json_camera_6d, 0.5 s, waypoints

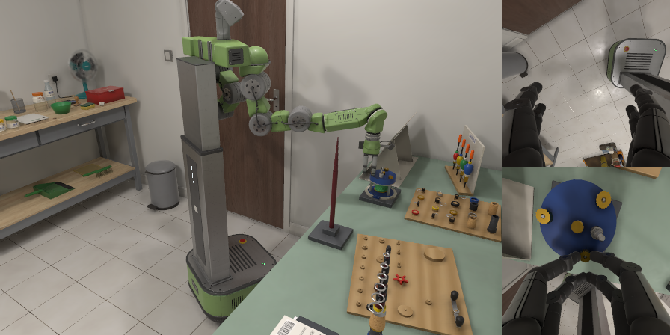R 514 16 1620, 3 91 41, -30 40 -87, 11, tips 18 -14 146, 18 12 146, -18 4 145, -18 -5 145. L -329 -251 2264, 2 91 41, 48 35 -81, 126, tips 18 74 147, 18 -74 147, -18 -74 147, -18 74 147. Base. Camera 820, -3 -91 -41
{"right": {"position": [0.514, 0.016, 1.620], "rotation": [0.954, 0.099, -0.285, -0.300, 0.400, -0.866], "gripper": 0.011, "thumb": [0.018, -0.014, 0.146], "index": [0.018, 0.012, 0.146], "middle": [-0.018, 0.004, 0.145], "ring": [-0.018, -0.005, 0.145]}, "left": {"position": [-0.329, -0.251, 2.264], "rotation": [0.879, -0.216, 0.424, 0.475, 0.351, -0.807], "gripper": 0.126, "thumb": [0.018, 0.074, 0.147], "index": [0.018, -0.074, 0.147], "middle": [-0.018, -0.074, 0.147], "ring": [-0.018, 0.074, 0.147]}, "base": [0.000, 0.000, 0.000]}

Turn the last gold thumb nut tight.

{"right": {"position": [0.515, 0.013, 1.623], "rotation": [0.849, 0.191, -0.492, -0.527, 0.365, -0.767], "gripper": 0.000, "thumb": [0.019, 0.012, 0.132], "index": [0.018, -0.025, 0.123], "middle": [-0.018, -0.029, 0.121], "ring": [-0.018, 0.029, 0.121]}, "left": {"position": [-0.329, -0.251, 2.264], "rotation": [0.879, -0.217, 0.424, 0.476, 0.351, -0.807], "gripper": 0.126, "thumb": [0.018, 0.074, 0.147], "index": [0.018, -0.074, 0.147], "middle": [-0.018, -0.074, 0.147], "ring": [-0.018, 0.074, 0.147]}, "base": [0.000, 0.000, 0.000]}
